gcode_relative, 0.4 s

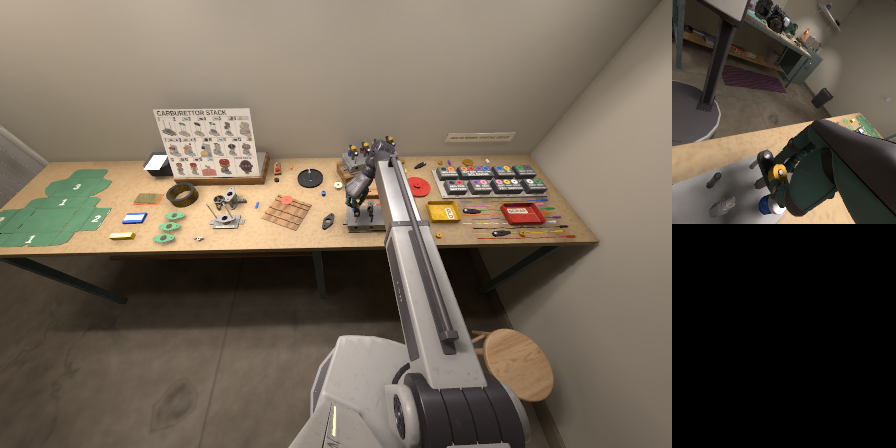R 607 317 974, -1 -1 -100, -83 56 1, 16, tips 15 31 122, 24 62 123, 6 62 123, -8 30 75, -18 31 66. Base. Camera 22 197 1678, 54 19 -82, 34 -94 0

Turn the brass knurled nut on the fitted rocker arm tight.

G91 G1 X0.1 Y0.8 Z0.2 A-0.2 B-0.2 C-42.6 S1.4
M100 (thumb) -0.2 2.8 -1.4
M100 (index) -0.5 -1.3 0.3
M100 (middle) 0.3 -1.5 -0.3
M100 (ring) 0.2 -1.4 -5.4
M100 (little) 0.9 -1.1 -6.5
